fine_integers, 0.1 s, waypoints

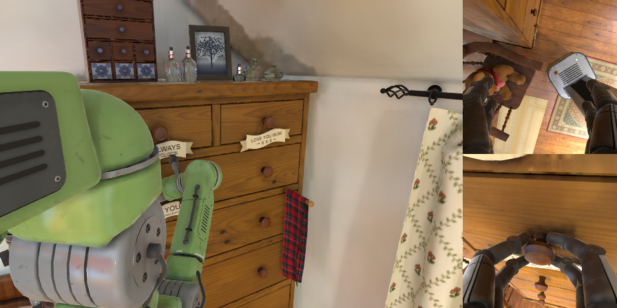R 655 50 1228, 48 74 -47, 84 -55 0, 21, tips 19 -20 146, 18 17 144, -18 20 146, -18 -23 146. L 335 210 1087, 10 -6 -99, -56 -83 -1, 126, tips 18 74 147, 18 -74 147, -18 -74 147, -18 74 147. Camera -129 -388 1608, 93 25 -28, 26 -96 1
65513,5026,122796,-20565,-11102,-12383,2135,1918,-2017,14591,1842,1718,14352,-1842,1951,14583,-1842,-2259,14609,33523,20972,108701,29715,-9157,1693,12610,1843,7401,14657,1842,-7407,14654,-1842,-7408,14654,-1842,7409,14653

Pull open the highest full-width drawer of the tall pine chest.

65018,4684,122796,-20601,-11085,-12372,466,1876,-263,13941,1842,-304,13622,-1842,-605,13432,-1842,283,13632,33530,21128,108780,29726,-9163,1704,12610,1842,7401,14657,1842,-7408,14653,-1842,-7408,14653,-1842,7409,14653
